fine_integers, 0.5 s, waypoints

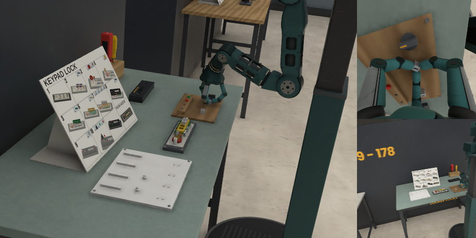R 334 -53 18, 0 0 -100, -78 63 0, 15, tips 0 -15 136, 14 8 135, -14 8 136. Base. Camera -101 1746 744, 27 -87 -40, -94 -33 9
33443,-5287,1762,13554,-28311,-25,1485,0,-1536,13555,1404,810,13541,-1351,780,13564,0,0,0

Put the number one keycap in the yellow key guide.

33532,-609,4890,15534,-27294,0,36,0,-1428,13485,1082,656,13348,-1032,627,13372,2,0,1
